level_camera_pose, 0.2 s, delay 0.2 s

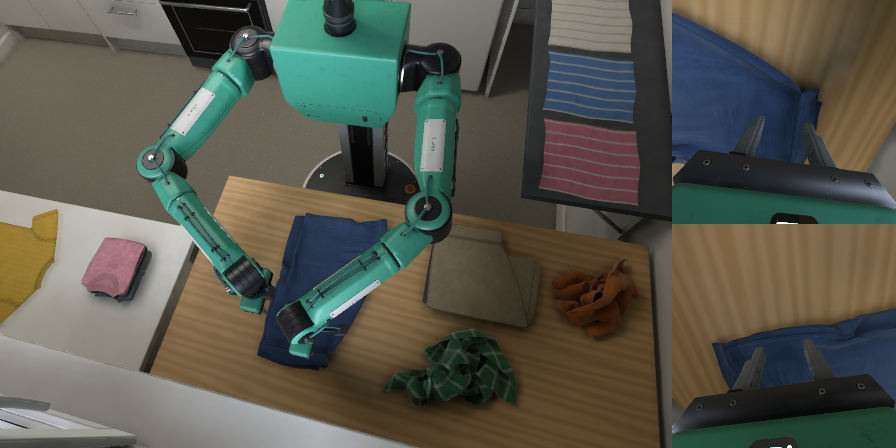R -300 1125 319, 0 100 0, 23 0 97, 52. L -171 1128 210, 1 100 0, -23 0 -97, 53. Base. Camera 1984, -9 90 43, 100 9 0
R425781330500600500523500597052 L457782303501600500477500403053 B500500500

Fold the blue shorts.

R424783313500600499523501597052 L459783298501600500477500403053
